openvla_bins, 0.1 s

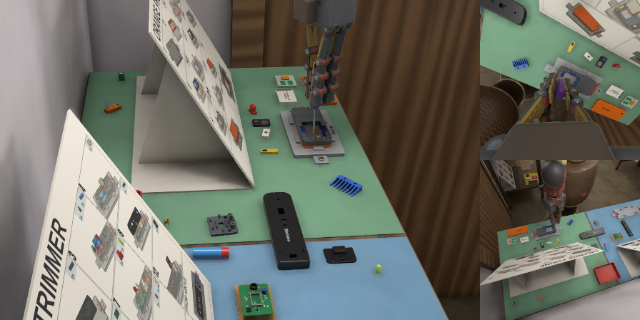R 126 -114 1125, -2 85 53, -56 -45 70, 14. Base. Camera 1418, 2 -85 -53

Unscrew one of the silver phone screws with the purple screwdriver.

128 125 127 128 130 128 10 128 128 128
